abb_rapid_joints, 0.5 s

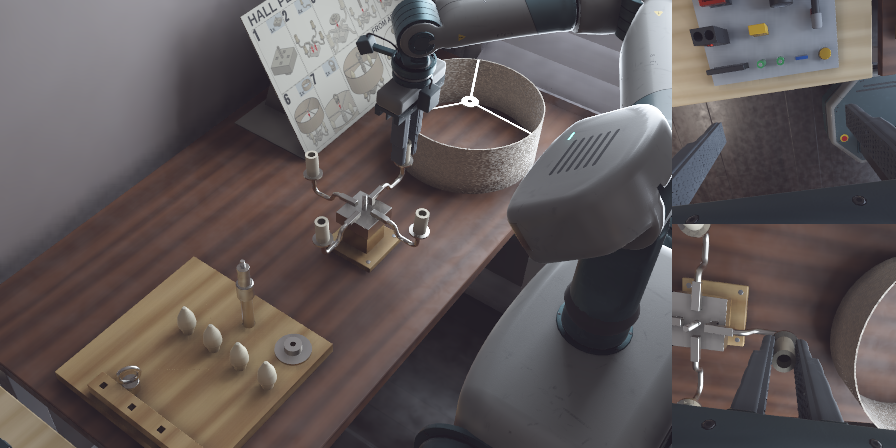R joints 109 68 -112 113 -90 83 44, 537 -432 145, 6 -5 -100, -1 -100 5, 21. L joints 8 116 9 117 121 -92 28, 387 488 359, 0 0 -100, 0 -100 0, 128. Torso joints 636. Base. Camera -60 542 1127, 42 -56 -71, -79 -61 0
T_ROB_R: MoveAbsJ [109.3,67.8,-112.5,112.7,-89.5,82.5,44.4], vmax, fine, tool0;
T_ROB_R: g_MoveTo 21.3;
T_ROB_L: MoveAbsJ [8.1,116.4,8.5,117.3,121.0,-92.1,28.1], vmax, fine, tool0;
T_ROB_L: g_MoveTo 128.0;
Set_torso [636.3];
Set_base [0.0,0.0,0.0];

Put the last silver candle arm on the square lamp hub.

T_ROB_R: MoveAbsJ [107.0,67.2,-112.5,108.2,-86.1,81.4,39.8], vmax, fine, tool0;
T_ROB_R: g_MoveTo 0.3;
